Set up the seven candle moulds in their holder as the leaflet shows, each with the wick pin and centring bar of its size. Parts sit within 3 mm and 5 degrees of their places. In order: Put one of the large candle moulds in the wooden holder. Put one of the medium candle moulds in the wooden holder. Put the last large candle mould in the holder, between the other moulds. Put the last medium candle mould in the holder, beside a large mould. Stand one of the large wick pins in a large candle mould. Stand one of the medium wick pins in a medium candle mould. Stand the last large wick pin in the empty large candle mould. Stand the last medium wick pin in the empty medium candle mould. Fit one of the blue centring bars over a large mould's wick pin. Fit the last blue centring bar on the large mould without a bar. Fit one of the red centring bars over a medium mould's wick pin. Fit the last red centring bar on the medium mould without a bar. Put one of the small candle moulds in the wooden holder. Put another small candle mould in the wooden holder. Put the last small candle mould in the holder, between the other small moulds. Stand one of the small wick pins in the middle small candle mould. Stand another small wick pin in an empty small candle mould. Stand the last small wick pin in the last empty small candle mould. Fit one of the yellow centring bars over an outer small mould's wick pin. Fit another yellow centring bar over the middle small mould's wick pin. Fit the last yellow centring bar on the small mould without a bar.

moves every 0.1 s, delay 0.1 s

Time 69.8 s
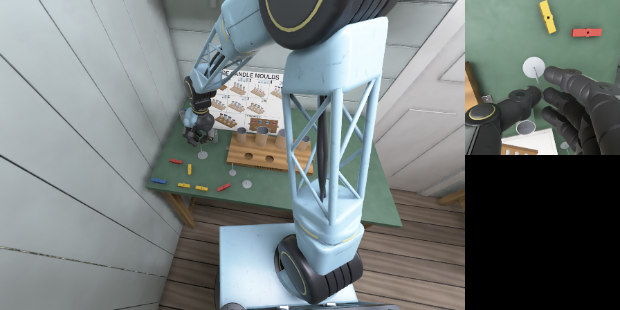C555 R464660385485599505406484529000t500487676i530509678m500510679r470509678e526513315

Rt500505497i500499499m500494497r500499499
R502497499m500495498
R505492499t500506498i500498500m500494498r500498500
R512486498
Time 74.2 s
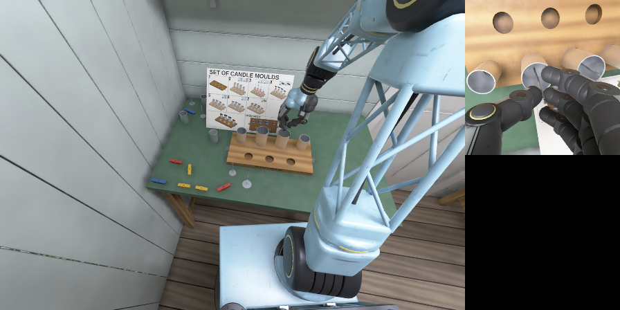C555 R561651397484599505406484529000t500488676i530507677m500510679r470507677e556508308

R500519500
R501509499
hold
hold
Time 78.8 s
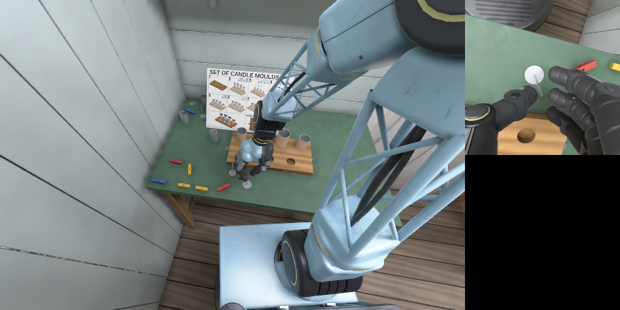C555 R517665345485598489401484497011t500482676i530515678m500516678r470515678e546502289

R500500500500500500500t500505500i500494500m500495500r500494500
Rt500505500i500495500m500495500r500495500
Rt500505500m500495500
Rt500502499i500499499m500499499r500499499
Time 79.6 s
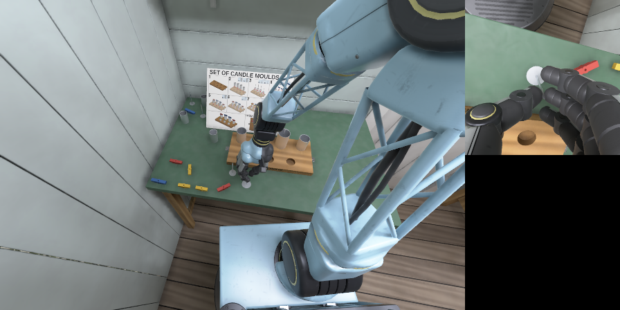C555 R518665345485598489401484497000t500488675i530506678m500512679r470506678e546502288

R518482513500503500500
R527478519500504500500
R535476524500505500500
R544475530499506500500
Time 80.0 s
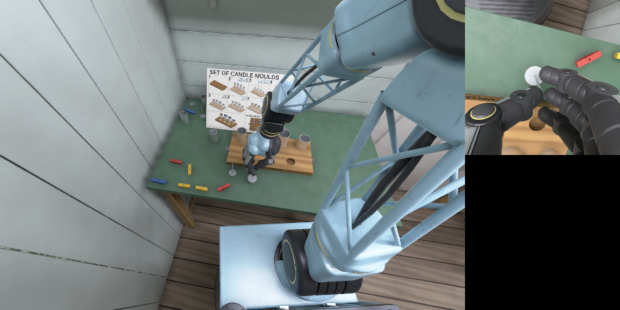C555 R527656352484598490401484502000t500489675i530505677m500512679r470505677e549501283

R549477534499507499500
R552479537500508499500
R553480536500508499500
R553480536500508499500
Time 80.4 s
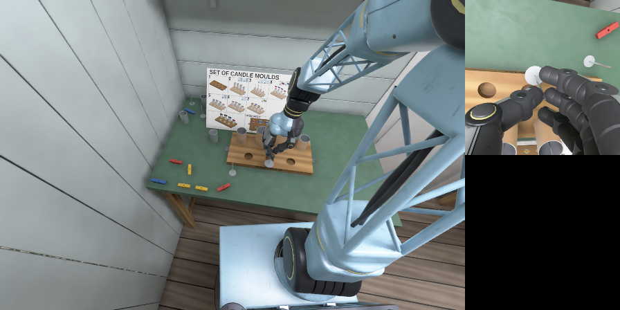C555 R547647366482598492402484512000t500489675i530504677m500512679r470505677e553502287

R553481537500508499500
R552482536500508499500
R550484535500508499500
R544489531500506499500
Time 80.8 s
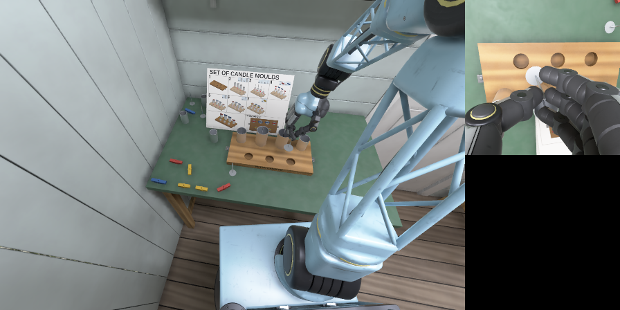C555 R569639381482598493404484523000t500489675i530504677m500512679r470505677e557504296

R538495526501505500500
R529500520501504500500
R522502514
R512504508500501499500
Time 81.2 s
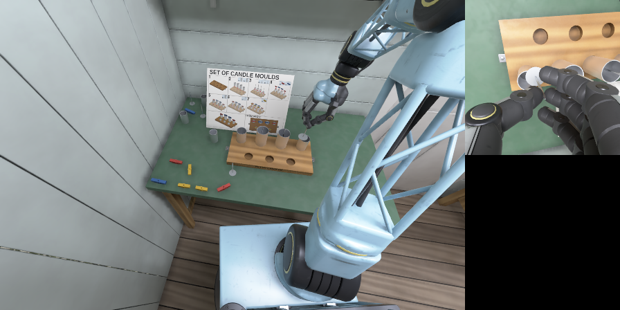C555 R583637391481598495406484530000t500489675i530504677m500512679r470505677e561507303

R505505504500501499500
R501503501
hold
hold
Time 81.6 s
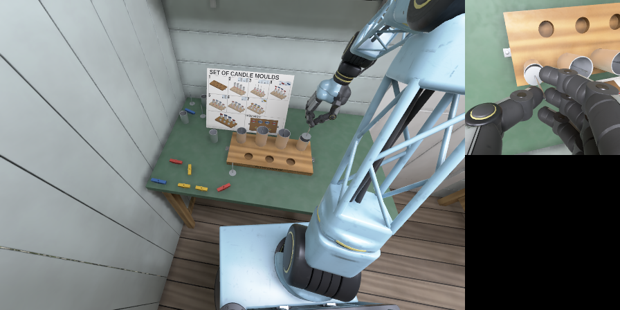C555 R586638393482598495406484531000t500489675i530504677m500512679r470505677e563508307

hold
R500502500t500503499m500493497
R500503500
R500504501
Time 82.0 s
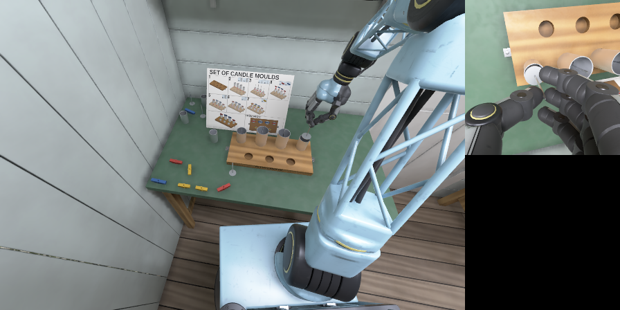C555 R586638393482598495406484531000t500489675i530504677m500512679r470505677e562508307

R500504501
R500504500
R499504500
R499506500
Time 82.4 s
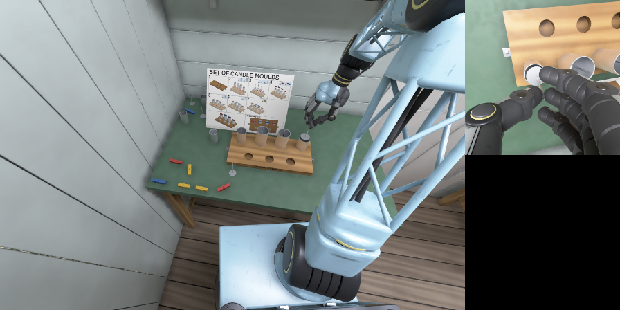C555 R586640393482598495406484531000t500488676i530504677m500512678r470505677e563508308

R500510500
R501518500
R500526500
R500533500e502509519
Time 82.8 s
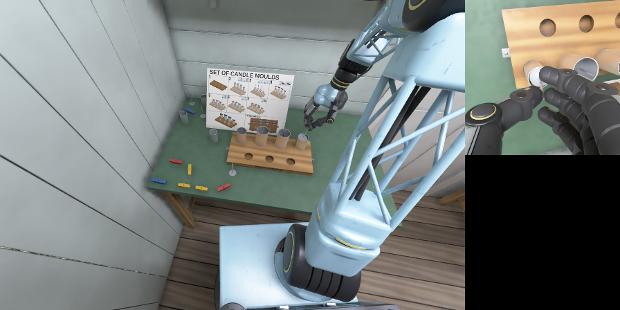C555 R586646393482598495406485531000t500488676i530504677m500511678r470505677e564510312

R500535500
R500530500
R500522500
R500511499
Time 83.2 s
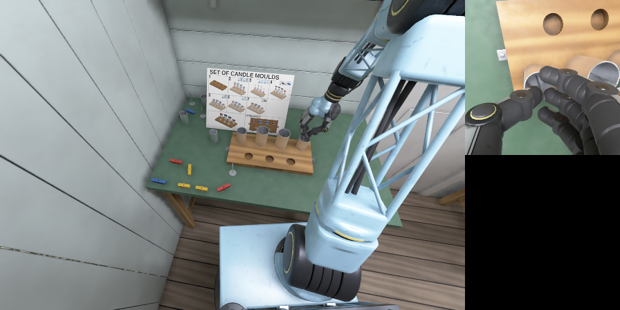C555 R586659393482598494406484531000t500488676i530504677m500511678r470505677e565514319

hold
hold
hold
R499500500t500503499m500495498
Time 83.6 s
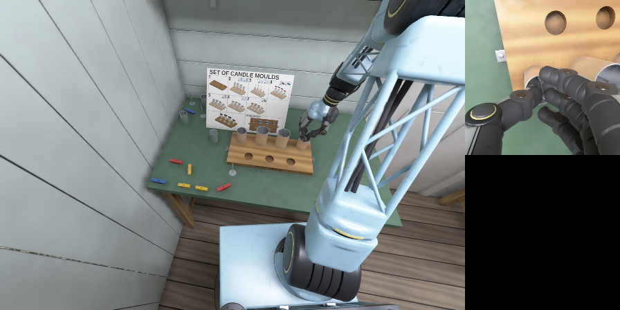C555 R586661393482598495406484531000t500488676i530504677m500511678r470505677e566514320

Rt500501500m500498500
R500500500t500499500m500501500
Ri500501500r500501500
Ri500502500m500501499r500502500
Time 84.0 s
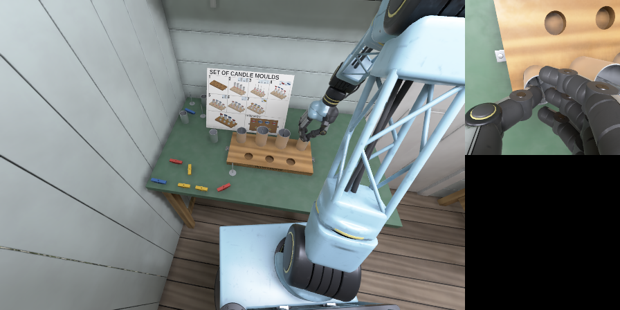C555 R586661393482598495406485531002t500487676i530504677m500513679r470505677e566514320

Rt500499500
Rt500496500i500504500m500503500r500504500
Rt500493500i500509501m500506500r500509501
Rt500494500i500510501r500509501
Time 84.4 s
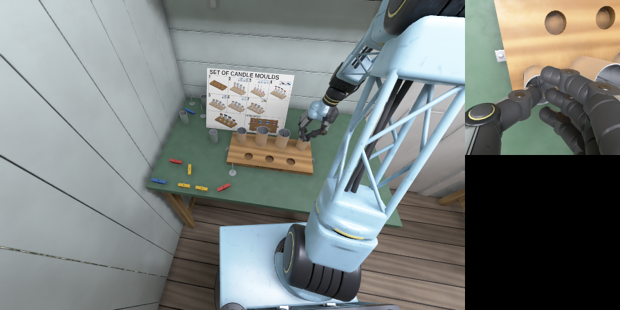C555 R586661393482598495406485531006t500485676i530507677m500514678r470508677e566514320

Rt500497500m500503500
Rt500499500m500499500r500504501
hold
Ri500501500m500499500
Rr500501500
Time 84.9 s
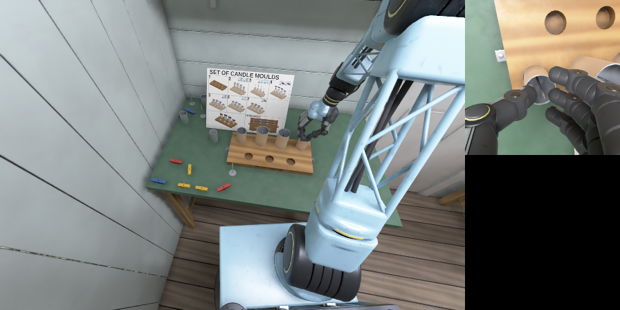C555 R586661393482598495406485531013t500481676i530517678m500517678r470516678e566514320

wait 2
R500488500t500497500i500503500m500503500r500503500
R497476499t500493500i500507500m500506500r500507500
R486468496500496500500t500491500i500509500m500508500r500508500
R472469493500492500500t500493500
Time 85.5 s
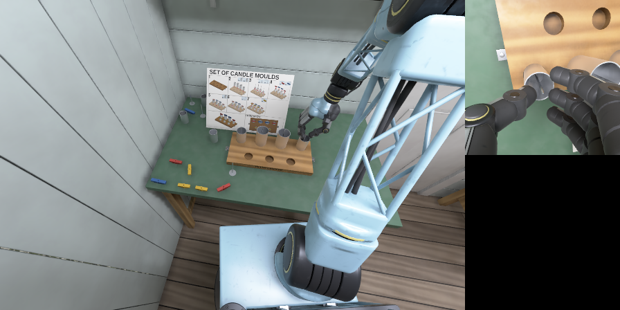C555 R585657393482598495406485531017t500479676i530519678m500519678r470519678e565512316

R455478489501488499500r500504500
R443489484501485499500
R436499482501483499500
R435505483501482499500
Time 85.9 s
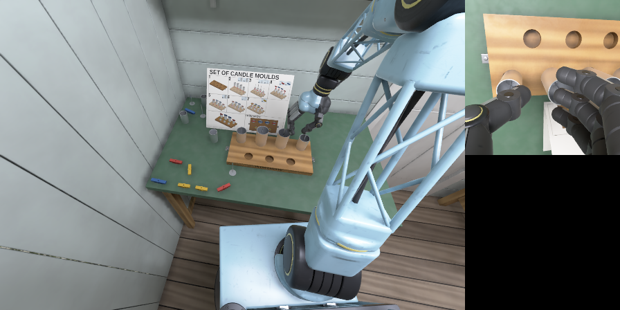C555 R565647388485599493402486512030t500472676i530526678m500525678r470525678e556506304

R435509483501482500500
R436511483501482500500
R437511483502481500500
R436511482502480500500
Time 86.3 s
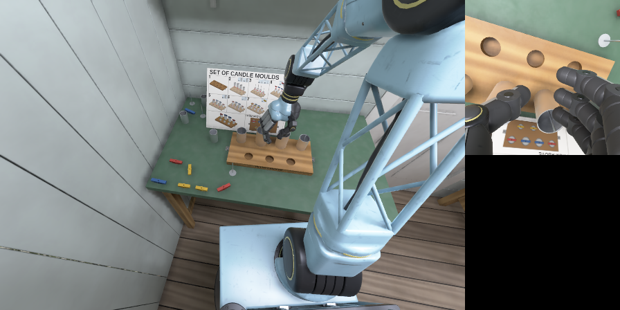C555 R538651380488599491402487486030t500472676i530526678m500525678r470526678e550505300

R436511482502480501500
R436512482502480501500
R437511482502480501500
R436511482502480501500
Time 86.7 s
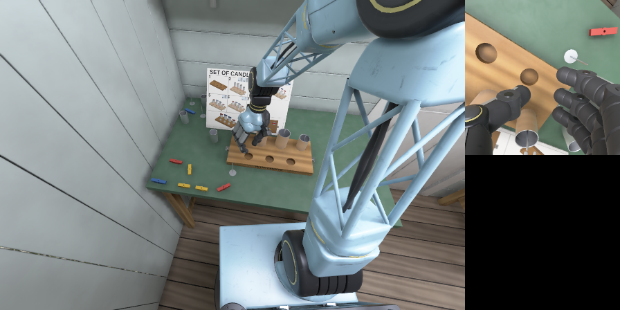C555 R515656374491599491409488461030t500472676i530526678m500525678r470526678e545505301

R436511482502480501500
R437511483502479501500e477506511
R437511483502480502500
R436512482502481502500
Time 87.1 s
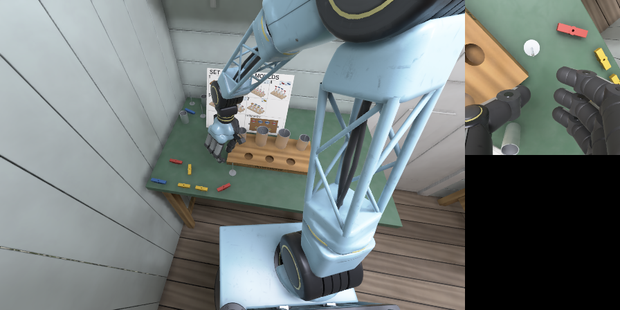C555 R485661365494599492427490432030t500472676i530526678m500525678r470526678e534508307

R437512482502481502500
R437511482502481502500
R437511482502483502500
R437512482501484502500
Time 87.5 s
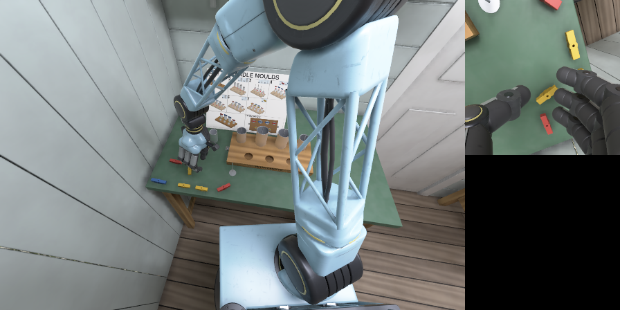C555 R462665359494600493446491416030t500472676i530526678m500525678r470526678e525512312

R437513483501485502500
R438514483501485502500e463519512
R442515484501487502500
R448517485501490502500
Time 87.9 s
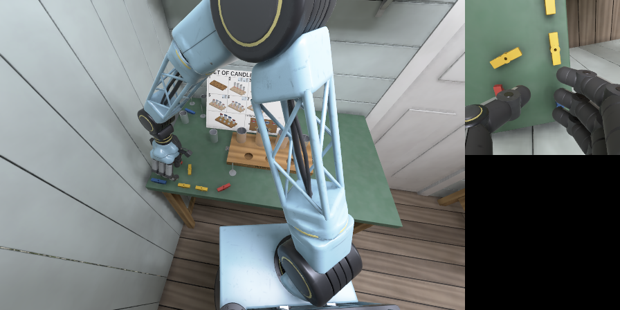C555 R432671351494600493469491405030t500472676i530526678m500525678r470526678e507522319

R464517490501493502500
R478514494501496502500
R491508498
hold
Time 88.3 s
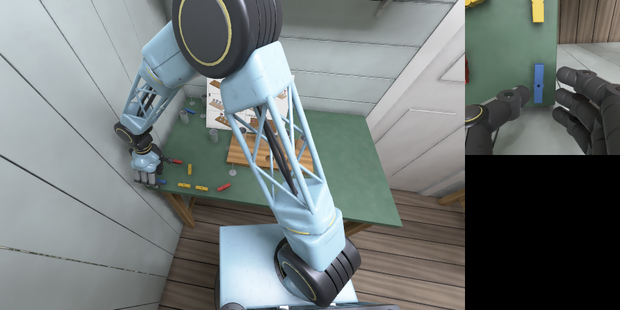C555 R418678347494600493478492403030t500472676i530526678m500525678r470526678e498527322

R501500500500500500500
hold
hold
R501507503t500502500i500499500m500498500r500498500
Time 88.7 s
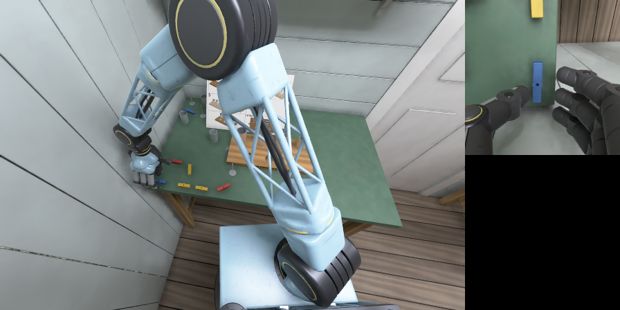C555 R418678347494600493478492403030t500472676i530526678m500525678r470526678e498527322

R501514504t500506500i500496500m500495500r500495500
R501519504
R501518501t500506500i500496500m500495500r500495500
R501511500t500506500i500496500m500494500r500495500
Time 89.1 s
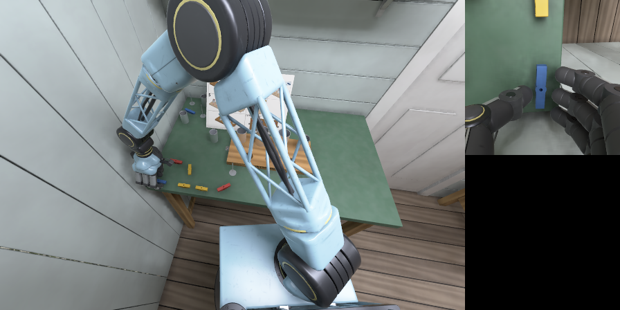C555 R418684348494600493478492403021t500477676i530523678m500521678r470522678e496531326

Rt500506500i500496500r500495500
Rt500505500i500496500m500494500r500495500
Rt500501500i500496500m500499500r500495500
Ri500496500r500494499
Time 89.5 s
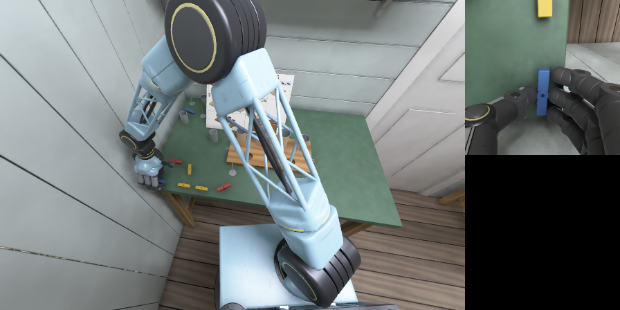C555 R418686348494600494478492403013t500481676i530519678m500518679r470517678e495531326

Ri500495500r500499499
R501500500t500503499i500500499m500497499r500499500
R505492502t500506498i500499499m500496498r500498499
R511483505t500508497m500495498r500496499
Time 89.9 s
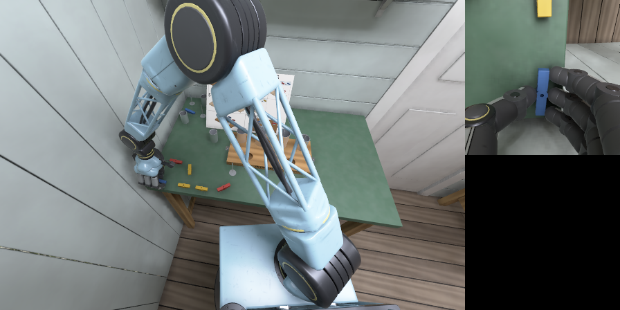C555 R418686348494600494478492403014t500480676i530516678m500517679r470515678e495531326

R526476511
R540475518500499500500i500498500m500496499
R550477523i500497499e539479495
R555479524500499500500e539481494
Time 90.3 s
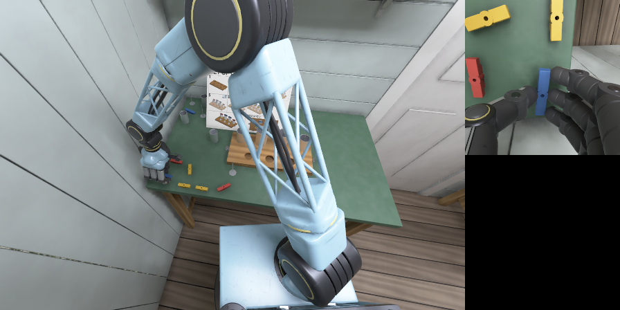C555 R428677353494600494479492403012t500482676i530518678m500517678r470514678e506525324

R557482525e539483494
R557483526499499500500e538486494
R557484526
R557484525500499499500
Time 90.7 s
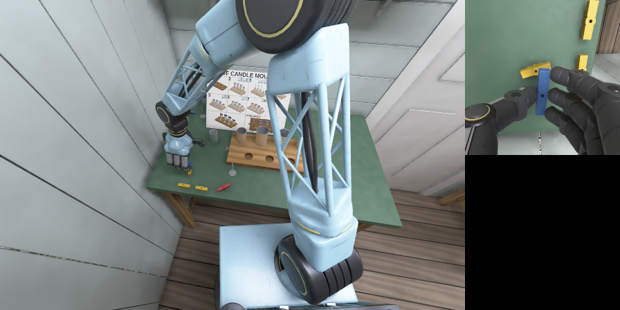C555 R454668364493599493480492402012t500482676i530517678m500517678r470515678e526516320

R557484525500499499500
R557484526500499499500
R557484526500499499500
R557484525500499499500
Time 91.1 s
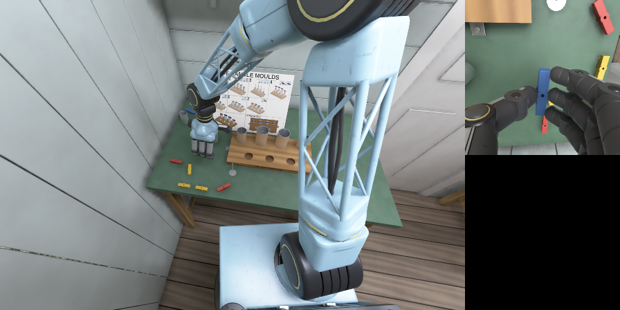C555 R479662375493600493482492402012t500482676i530517678m500517678r470515678e539512316

R557483525500499499500
R557484526500499499500
R557484526500499499500
R557484526500499499500e516497495
